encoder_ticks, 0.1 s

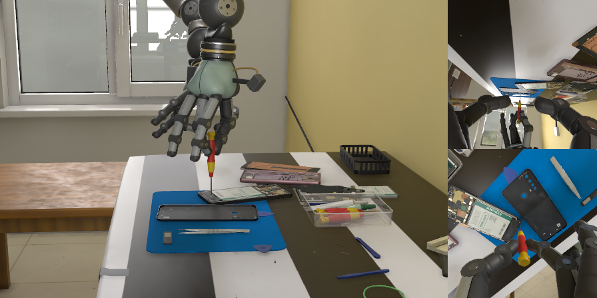R joints 89 0 -113 105 -70 -2 -38, 350 33 806, -7 -6 -100, -61 -79 9, 5, tips 0 -13 144, 23 78 145, 0 11 146, -23 78 145. L joints 75 80 -118 112 -30 23 -63, 348 263 786, 0 -71 -70, 100 0 0, 29, tips 0 25 129, 23 -102 129, 0 -22 131, -23 -103 129. Torso joints 727. Base. Camera 307 -1061 1051, 6 97 -22, 100 -6 0
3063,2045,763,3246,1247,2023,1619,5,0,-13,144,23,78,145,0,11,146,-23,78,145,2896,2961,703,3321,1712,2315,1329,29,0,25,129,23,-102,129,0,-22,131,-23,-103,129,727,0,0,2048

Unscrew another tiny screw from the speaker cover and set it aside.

3024,2091,803,3258,1230,1992,1910,0,0,5,135,23,78,145,0,-19,130,-23,78,145,2896,2960,703,3321,1712,2315,1329,29,0,25,129,23,-102,129,0,-22,130,-23,-102,130,727,0,0,2048
